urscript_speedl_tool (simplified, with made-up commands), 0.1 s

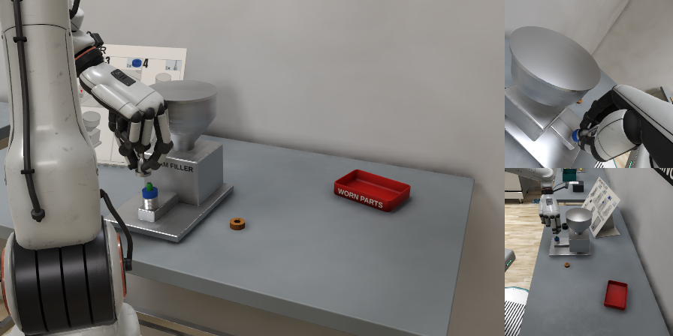R -208 429 1007, -1 100 0, 97 1 -23, 10, tips 22 52 176, 34 84 178, 8 82 178, -14 60 80, -31 60 72. Base. Camera 566, 0 40 92, 100 -1 0

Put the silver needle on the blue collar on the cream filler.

speedl(in_tool([0.000, 0.021, 0.049, 0.00, 0.00, 0.00]), a=5)
rq_move(255)
set_thumb([0.000, 0.000, 0.000])
set_index([0.000, 0.000, 0.000])
set_middle([0.000, 0.000, 0.000])
set_ring([0.000, 0.000, 0.000])
set_little([0.000, 0.000, 0.000])
set_base([0.000, 0.000, 0.00])
